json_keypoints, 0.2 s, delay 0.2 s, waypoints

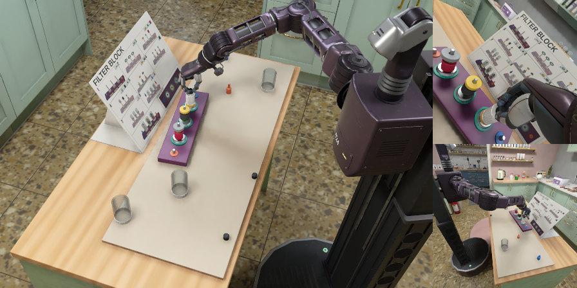R 457 -456 118, 0 0 -100, 99 -12 0, 9, tips 13 28 104, 20 48 105, 5 51 106, -8 34 49, -17 34 45. Base. Camera 562 749 1168, -11 -67 -74, -99 13 4
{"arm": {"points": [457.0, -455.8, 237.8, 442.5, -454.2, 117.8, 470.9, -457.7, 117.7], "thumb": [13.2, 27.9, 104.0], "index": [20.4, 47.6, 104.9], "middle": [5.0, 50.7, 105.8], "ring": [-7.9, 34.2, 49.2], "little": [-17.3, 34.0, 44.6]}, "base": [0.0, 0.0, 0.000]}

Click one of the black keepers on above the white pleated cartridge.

{"arm": {"points": [456.3, -454.9, 239.1, 438.0, -453.8, 119.1, 475.0, -458.4, 119.2], "thumb": [13.1, 22.3, 104.0], "index": [20.5, 54.0, 104.8], "middle": [5.1, 57.5, 105.9], "ring": [-8.9, 35.2, 47.7], "little": [-17.3, 33.4, 43.6]}, "base": [0.1, -0.1, 0.000]}
